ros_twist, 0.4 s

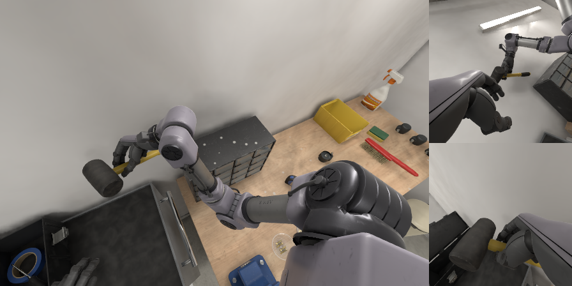R 517 -141 1351, 12 76 -64, 97 -24 -9, 10, tips 16 34 124, 22 62 125, 5 56 124, -12 43 56, -28 40 50. L 448 92 1271, 37 -67 -64, -16 63 -76, 44, tips 15 -18 124, 23 -76 125, 5 -76 125, -11 -40 66, -27 -38 59. Base. Head -63 57. Camera 191 -63 1814, 25 -49 -84, -89 -45 0

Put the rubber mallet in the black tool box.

right_twist: {linear: {x: 0.000, y: 0.000, z: 0.000}, angular: {x: 0.00, y: 0.00, z: 0.00}}
right_gripper: {position: 0.000}
right_thumb: {thumb_x: -0.003, thumb_y: -0.004, thumb_z: 0.001}
right_index: {index_x: 0.000, index_y: 0.003, index_z: 0.000}
right_middle: {middle_x: 0.000, middle_y: 0.005, middle_z: 0.000}
right_ring: {ring_x: 0.000, ring_y: 0.000, ring_z: 0.000}
right_little: {little_x: 0.000, little_y: 0.000, little_z: 0.000}
left_twist: {linear: {x: 0.000, y: 0.000, z: 0.000}, angular: {x: 0.00, y: 0.00, z: 0.00}}
left_gripper: {position: 0.044}
left_thumb: {thumb_x: 0.000, thumb_y: 0.000, thumb_z: 0.000}
left_index: {index_x: 0.000, index_y: 0.000, index_z: 0.000}
left_middle: {middle_x: 0.000, middle_y: 0.000, middle_z: 0.000}
left_ring: {ring_x: 0.000, ring_y: 0.000, ring_z: 0.000}
left_little: {little_x: 0.000, little_y: 0.000, little_z: 0.000}
cmd_vel: {linear: {x: 0.154, y: 0.208}, angular: {z: 0.624}}
head: {pan: 0.00, tilt: 0.00}
